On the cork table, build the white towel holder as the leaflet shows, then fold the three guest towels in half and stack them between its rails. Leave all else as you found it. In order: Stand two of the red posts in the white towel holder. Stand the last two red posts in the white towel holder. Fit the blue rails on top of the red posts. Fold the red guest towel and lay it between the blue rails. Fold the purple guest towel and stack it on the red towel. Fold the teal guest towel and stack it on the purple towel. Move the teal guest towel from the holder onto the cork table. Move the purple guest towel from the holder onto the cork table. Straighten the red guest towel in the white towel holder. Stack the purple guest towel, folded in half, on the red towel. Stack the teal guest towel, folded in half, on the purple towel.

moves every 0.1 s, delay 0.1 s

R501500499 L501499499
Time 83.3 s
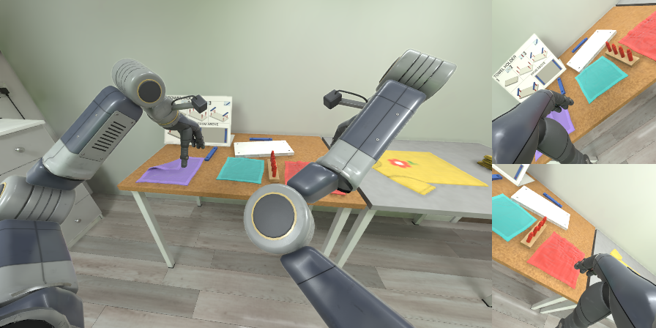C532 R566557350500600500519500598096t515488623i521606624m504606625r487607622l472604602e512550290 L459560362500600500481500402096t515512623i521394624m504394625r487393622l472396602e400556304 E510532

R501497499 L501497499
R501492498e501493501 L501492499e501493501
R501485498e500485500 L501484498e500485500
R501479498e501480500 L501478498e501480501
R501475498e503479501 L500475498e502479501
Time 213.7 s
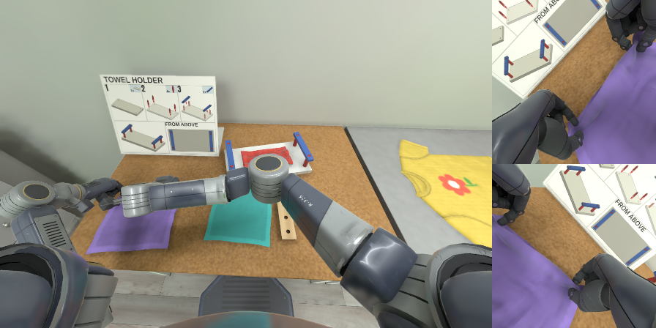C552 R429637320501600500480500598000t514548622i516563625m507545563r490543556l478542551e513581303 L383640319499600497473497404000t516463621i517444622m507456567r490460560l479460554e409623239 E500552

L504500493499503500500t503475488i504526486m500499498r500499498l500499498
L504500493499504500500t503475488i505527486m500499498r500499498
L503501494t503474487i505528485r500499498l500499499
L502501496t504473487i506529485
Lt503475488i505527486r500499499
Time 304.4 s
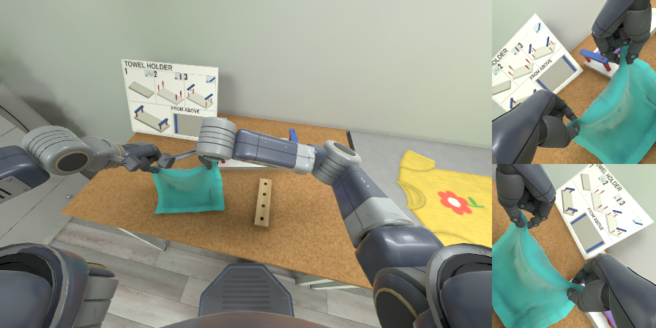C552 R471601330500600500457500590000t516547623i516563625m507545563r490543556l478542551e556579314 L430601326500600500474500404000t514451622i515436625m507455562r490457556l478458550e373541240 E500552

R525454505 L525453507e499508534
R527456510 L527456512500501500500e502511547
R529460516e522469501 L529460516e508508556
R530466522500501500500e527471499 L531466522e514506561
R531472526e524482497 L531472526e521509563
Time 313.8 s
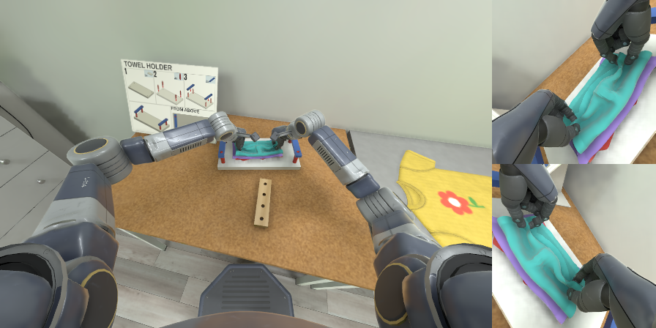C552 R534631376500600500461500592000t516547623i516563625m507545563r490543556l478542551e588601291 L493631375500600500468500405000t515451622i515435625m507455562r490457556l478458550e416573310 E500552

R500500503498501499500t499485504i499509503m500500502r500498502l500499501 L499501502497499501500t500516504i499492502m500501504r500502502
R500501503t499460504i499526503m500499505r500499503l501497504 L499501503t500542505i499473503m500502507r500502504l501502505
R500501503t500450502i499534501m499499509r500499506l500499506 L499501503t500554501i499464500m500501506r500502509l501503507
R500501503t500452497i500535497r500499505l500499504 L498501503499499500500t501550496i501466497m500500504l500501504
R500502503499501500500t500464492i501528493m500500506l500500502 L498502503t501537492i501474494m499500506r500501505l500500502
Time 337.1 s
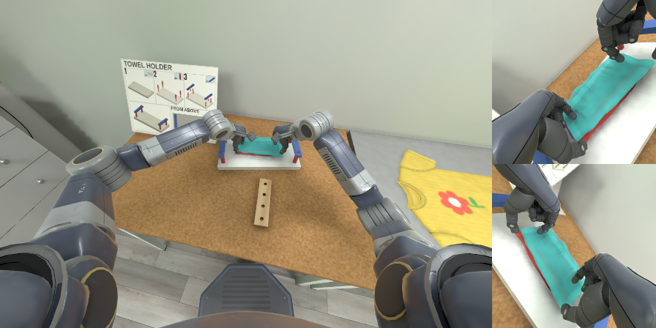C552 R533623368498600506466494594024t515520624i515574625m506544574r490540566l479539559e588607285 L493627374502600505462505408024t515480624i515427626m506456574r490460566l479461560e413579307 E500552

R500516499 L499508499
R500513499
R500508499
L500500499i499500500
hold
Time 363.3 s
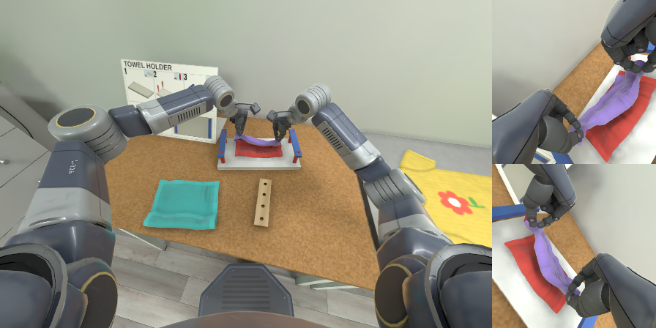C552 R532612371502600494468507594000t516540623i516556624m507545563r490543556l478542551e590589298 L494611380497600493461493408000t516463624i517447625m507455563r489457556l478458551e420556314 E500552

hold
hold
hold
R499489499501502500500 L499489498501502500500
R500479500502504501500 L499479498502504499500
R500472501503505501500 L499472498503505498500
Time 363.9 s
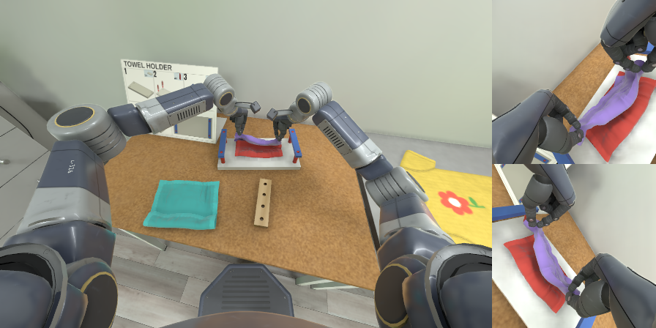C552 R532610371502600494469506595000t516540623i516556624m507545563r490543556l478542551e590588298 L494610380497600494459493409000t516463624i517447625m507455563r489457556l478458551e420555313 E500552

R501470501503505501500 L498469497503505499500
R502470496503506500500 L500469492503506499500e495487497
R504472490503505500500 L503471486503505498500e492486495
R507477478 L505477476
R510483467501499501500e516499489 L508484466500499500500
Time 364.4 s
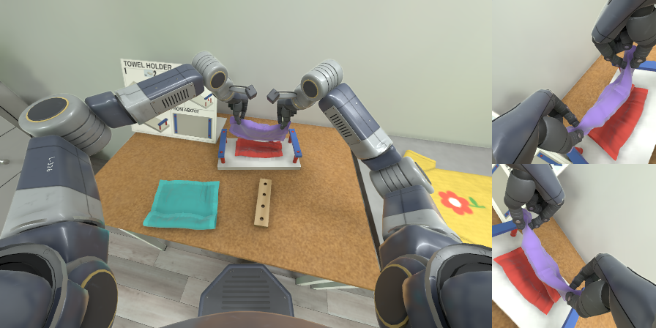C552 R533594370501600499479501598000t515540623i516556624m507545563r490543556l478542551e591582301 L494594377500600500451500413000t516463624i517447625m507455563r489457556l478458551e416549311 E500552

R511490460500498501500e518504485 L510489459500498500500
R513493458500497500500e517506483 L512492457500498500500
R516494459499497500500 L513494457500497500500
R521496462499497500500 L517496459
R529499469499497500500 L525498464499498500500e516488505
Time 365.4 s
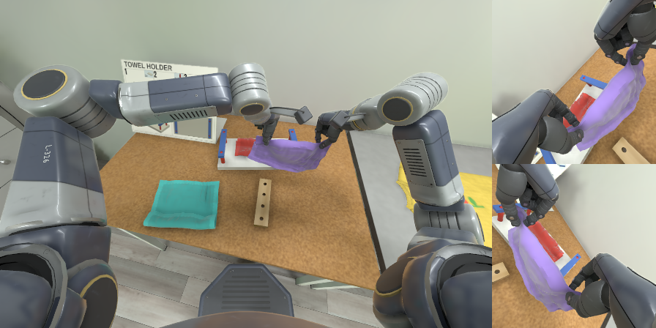C552 R560589340500600500471500596000t515540623i516556624m507545563r490543556l478542551e609591276 L519589344500600500457500410000t516463624i517447625m507455563r489457556l478458551e428539314 E500552

R542507502500498500500 L543507499500498500500e546505506
R537511502 L539510500e542509504
R526519503500499499500 L530517502e532511502
R516525504 L520524503
R509529502 L510528502501499499500
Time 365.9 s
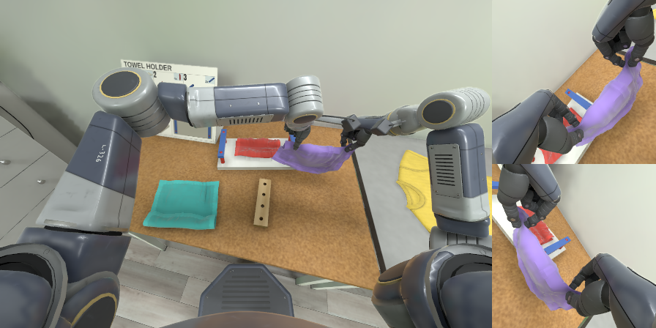C552 R581596341500600500468500595000t515541623i516556625m507545563r490543556l478542551e611596264 L541594344499600499460499408000t516463624i517447625m507455563r489457556l478458551e451541316 E500552

R504530497 L505530499
R501528487 L502530488e504514502
R500525478 L501527478e504509501
R500523473 L500524474e505507500
R500523473 L499523472
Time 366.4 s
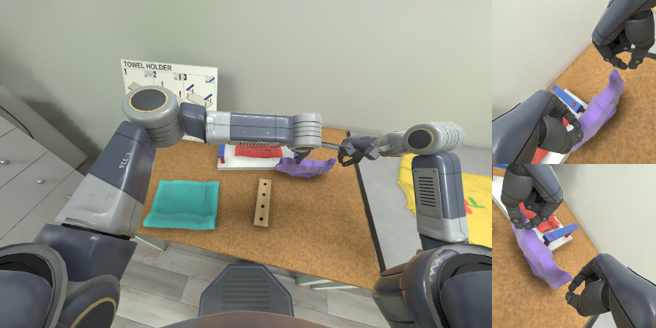C552 R584612337500600500468500595000t515541623i516556625m507545563r490543556l478542551e606608253 L545611340500600500461500408000t516463624i517447625m507455563r489457556l478458551e455549317 E500552

R499523473 L499523472
R499523473 L499524473
R499522473 L499523472
R499522473 L499523472e510510499
R500520475 L499521475
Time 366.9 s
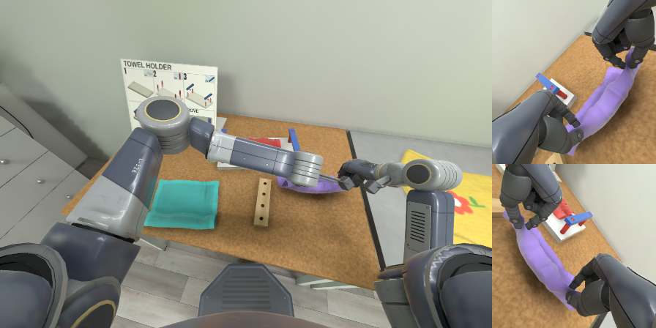C552 R584624323500600500468500595000t515541623i516556625m507545563r490543556l478542551e593620238 L545623325500600500461500408000t516463624i517447625m507455563r489457556l478458551e459554317 E500552

R499518479e460518490 L500519478
R499516484e459518500 L499517483
R499513488e464513503 L499513487
R499507492e480506502 L499507493
hold
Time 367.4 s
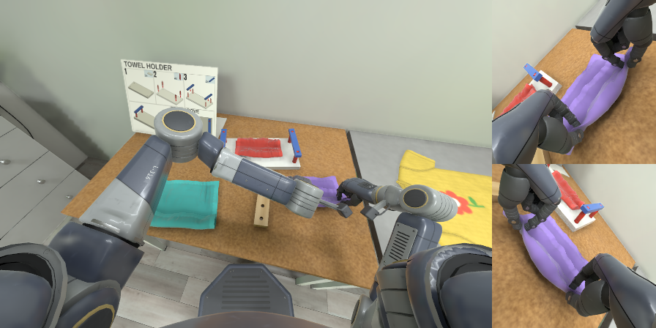C552 R584635313500600501468500595000t515541623i516556625m507545563r490543556l478542551e571630234 L545634315500600500461500408000t516463624i517447625m507455563r489457556l478458551e463560316 E500552

hold
hold
L499499499
hold
hold
R498499499
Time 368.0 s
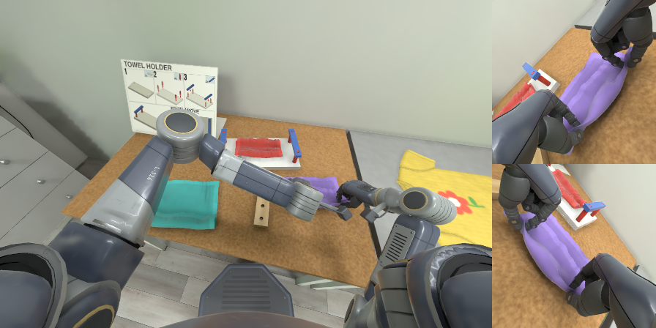C552 R584635312500600500468500595000t515541623i516556625m507545563r490543556l478542551e569630234 L545635314500600500461500408000t516463624i517447625m507455563r489457556l478458551e464560316 E500552

hold
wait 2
Rt500504498i501494498m500500501 L499499499t500493498i501507498m500500501r500501501l500500501
R499498499t500489501i500508501m500498503r500499502l501499503e498501503 L499498499t499508501i499491501m500502503r501502503
Rt500473502i499524502m500500506r500498507l501497505 Lt499524501i498474501m500500506r500501505l501501504
R499498499t500468501i499529501m500499506r500498509l500498504 L499498499t499529500i498472500m500501506r500501505l501502505
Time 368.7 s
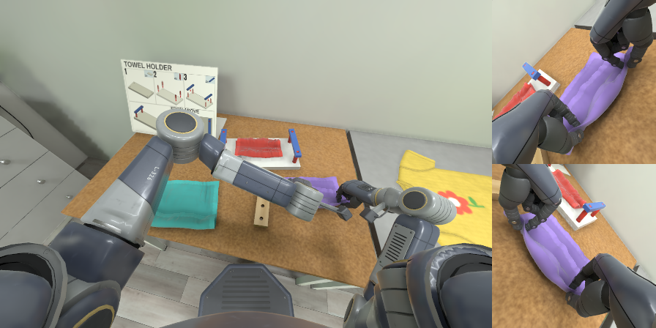C552 R584635312500600500468500595000t515539623i516557625m507544564r490542557l478542552e569630234 L545634314500600500461500408000t516464624i517446625m507455564r490458557l478458552e464560316 E500552

R500498499r500499506 L499498499i499476499m500500508r500501504
R500498499m500500506r500500504l500500502 L499498499r500500502
R499498499 L499498499r500500502l500500502
L499498499i500498500r500500502
R499498499l500500502 L499498499r500500502
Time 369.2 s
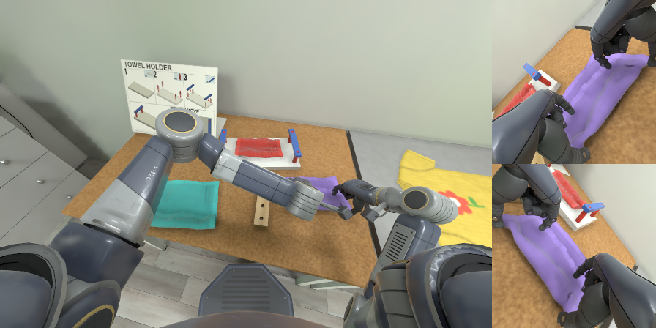C552 R584634312500600500468500595042t515507624i515586626m507544573r490540566l478539557e569630235 L545634314500600500461500408042t515492624i515415625m507456574r490459563l478460557e463560316 E500552

R499497500 L499497500499500500500r500500502l501500501
R499495503497497499500 L498495503497501502500l501500501
R499494507494493497500 L498494507494501503500r500501501
R500494510493492496500 L498495508493501503500r500501501l500501501
R500494510493492496500l501500501 L498495508492501503500
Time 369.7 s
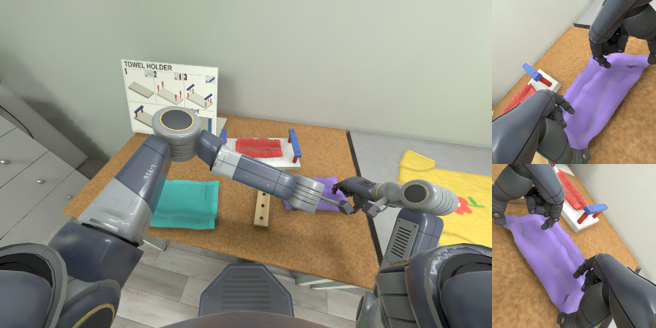C552 R584633314503600495463505593043t515507624i515586626m507544574r490540566l478539559e578628236 L544632316498600495460495409043t515493624i515414625m507456574r490459566l479460559e462559317 E500552

R499496509493492496500 L498496508492501503500
R499497509493492496500 L498498508493501503500e498498501
R499499509493492496500 L498500507493501503500e501499500
R500501509493492496500 L498501507493501503500
R499502509493492496500 L498503508493501503500
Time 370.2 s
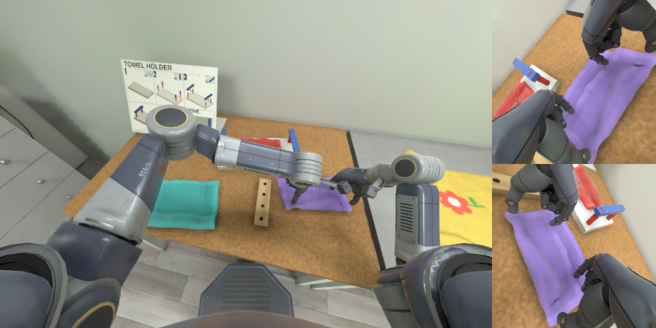C552 R584631319512598482451521584043t515507624i515586626m507544574r490540566l479539560e594619245 L544631320491598481459479411043t515493624i515414625m507456574r490460566l478461560e460558317 E500552

R499504508494492497500 L498504507493500503500
R499508503496495498500 L498508501496500502500
R500511494 L499511494
R499508482 L499508483500500500500
R499502472e492510478 L499502472e503499499
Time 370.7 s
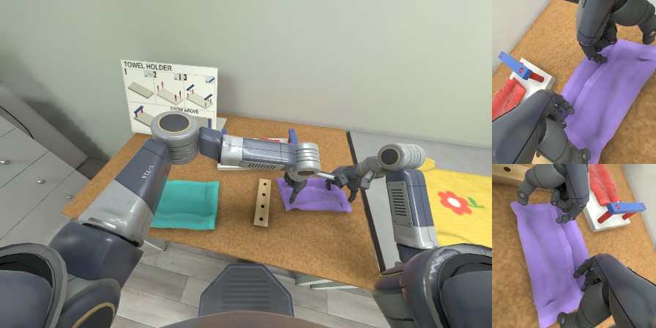C552 R585635321518595475443531576043t515507624i515586626m507544574r490540566l479539560e598616250 L543635321487595472459469414043t515493624i515414625m507456574r490460566l478461560e461562316 E500552

R499499467e494508473 L499499466e505496499
R499499465e490508473 L499499465e506498499
R499500465e483510474 L499500466e507499498
R499500466e480510476 L498500466e509500498
R498499466e478510478 L499499465e510500497
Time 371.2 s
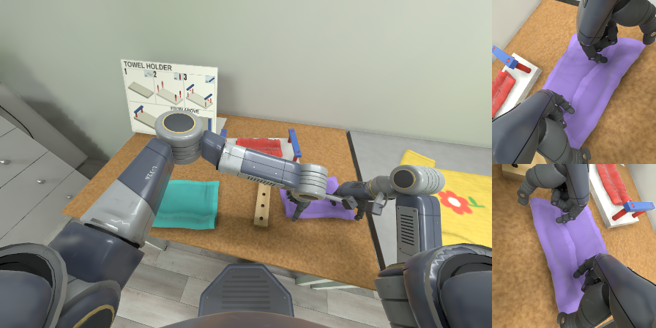C552 R585635304518595476443530576043t515507624i515586626m507544574r490540566l479539560e591621236 L543635305487595472459469414043t515493624i515413625m507456574r490460566l478461560e464561316 E500552

R498496466e479508481 L499497466e511499497
R499487472e494501486 L499487472
R499477481e518488491 L498477480
R495471494e536479500 L495470495
R491468507e545473513 L491468508
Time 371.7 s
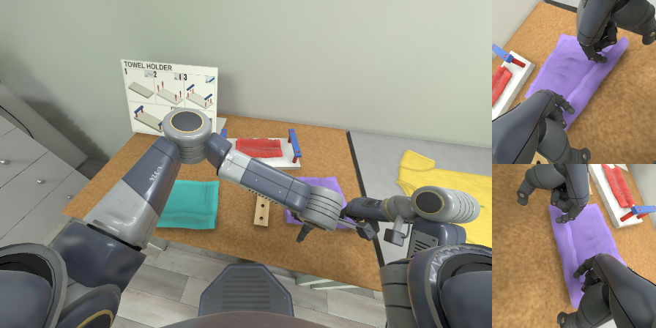C552 R584630289518595476443530576043t515507624i515586626m507544574r490540566l479539560e586622227 L542630289487595472460470414043t515493624i515414625m507456574r490460566l478461560e469558315 E500552

R488466518e551464522 L488466518
R487466522e552454525 L487466521
R488467522e546450527 L487467522
R488468521e536452527 L488468521
R490474517e525458522 L490474517
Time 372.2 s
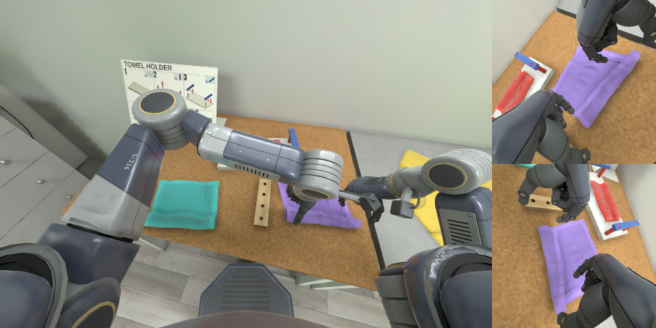C552 R579612298519595475443531576043t515507624i515586626m507544574r490540566l479539560e612601237 L537612298487595472459469414043t515493624i515414625m507456574r490460566l478461560e458549317 E500552

R492482512e516468514 L493482511
R496490505e508483506 L496490505
hold
hold
R499500499
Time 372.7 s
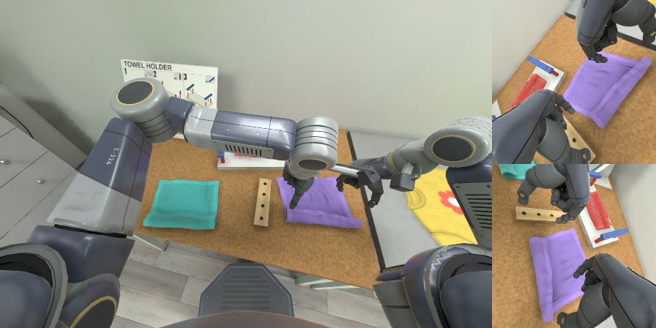C552 R576604304518595475443531576043t515507624i515586626m507544574r490540566l479539560e620586244 L534603304487595472459469414043t515493624i515414625m507456574r490460566l478461560e453545317 E500552

hold
hold
R494499506e503491506 L493500507
R488499515500501500500e506482515 L487500516500499500500
R481500526501502500500e503483528 L480500525
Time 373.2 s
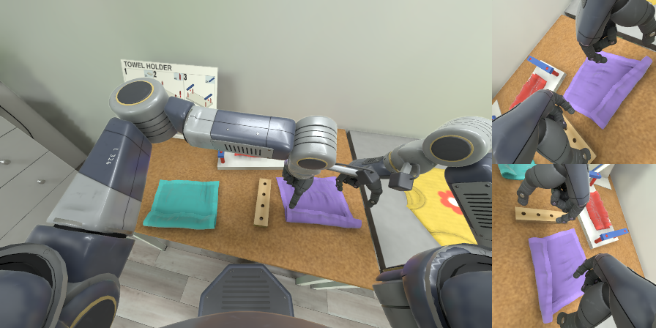C552 R575604305518595475443531576043t515507624i515586626m507544574r490540566l479539560e620585245 L533604305487595472459469414043t515493624i515414625m507456574r490460566l478461560e452545317 E500552

R476500534e498488540 L476500532501498499500
R474500538501502500500e493489546 L473500536501498499500
R473500539 L472500537501498500500
R473500539501502501500 L472500537501498500500
R472500539501502501500 L472500537501498500500
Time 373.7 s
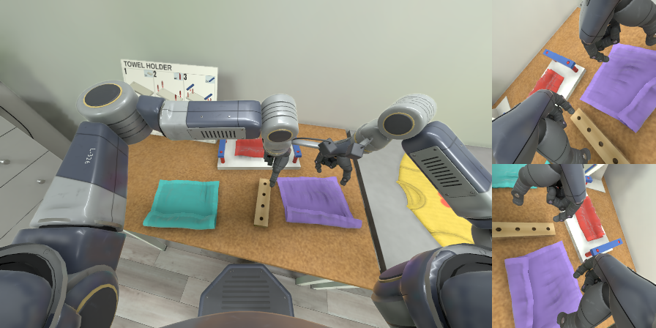C552 R563604323517595475446531578043t515507624i515586626m507544574r490540566l479539560e619577266 L521604323488595472462470412043t515493624i515414625m507456574r490460566l478461560e437546317 E500552

R472500539502502500500 L471500538501498500500e478503496
R472499540502502500500 L471500538501498500500e478501495
R473499540501502500500 L471500538501498500500e483504496
R473500539501503500500 L472501538501498500500e485505496
R473501539502503501500 L473502537501498499500e489504497
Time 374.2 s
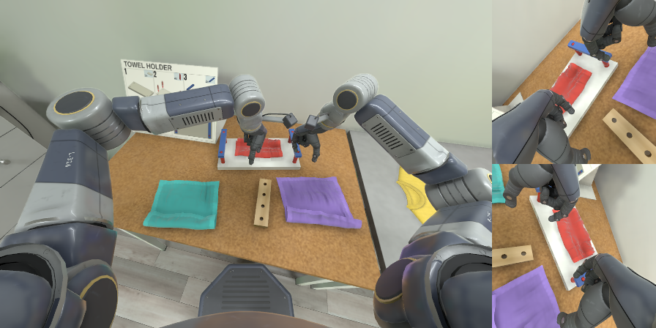C552 R548604346516596475449530580043t515507624i515586626m507544574r490540566l479539560e608573288 L506604345489596473465471411043t515493624i515414625m507456574r490460566l478461560e425549315 E500552

R474502539502502501500 L475504536501498499500
R479507537 L479508536501498500500
R484513535501501500500 L483513535501498500500
R490519533501502500500 L489518531
R495523529 L494521527501499500500
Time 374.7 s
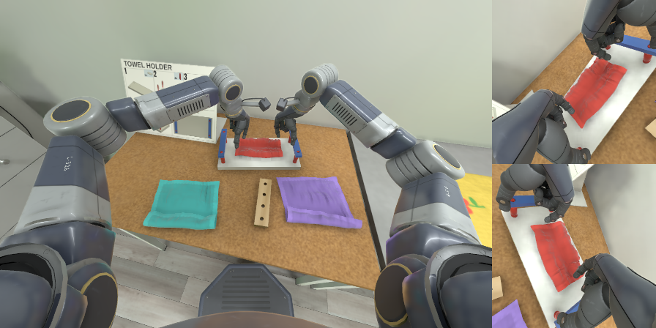C552 R536608367514596475451528583043t515507624i515586626m507544574r490540566l479539560e593571303 L494608365491596473469472409043t515493624i515414625m507456574r490460566l478461560e422553314 E500552

R498521521 L497519521e512510504
R500515514 L498514514e509506503
R500507506 L500507506
R500502501 L500502501
hold
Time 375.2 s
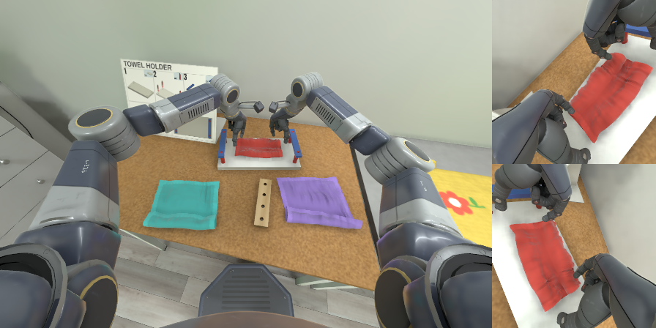C552 R535617378514596476452528583043t515507624i515586626m507544574r490540566l479539560e585573307 L492617376491596474469472409043t515493624i515414625m507456574r490460566l478461560e427558315 E500552

hold
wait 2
R500499498
L501499499
hold
hold
